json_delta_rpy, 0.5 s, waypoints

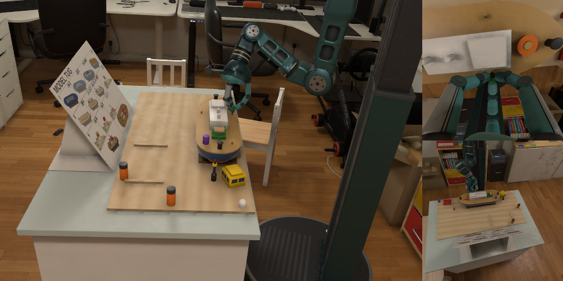R 354 49 117, 0 1 -100, -31 -95 -1, 11, tips 0 -14 152, 12 7 152, -11 7 152. Base. Camera 105 1292 716, 21 -84 -51, -96 -28 6

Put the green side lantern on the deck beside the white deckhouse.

{"arm": {"position": {"x": 0.1, "y": 0.1, "z": -13.3}, "rotation": {"roll": 0.1, "pitch": 0.1, "yaw": 0.2}, "grip": 0.00, "thumb": {"thumb_x": 0.0, "thumb_y": 4.6, "thumb_z": -2.1}, "index": {"index_x": -6.8, "index_y": -3.9, "index_z": -3.3}, "middle": {"middle_x": 8.0, "middle_y": -4.0, "middle_z": -4.0}}}
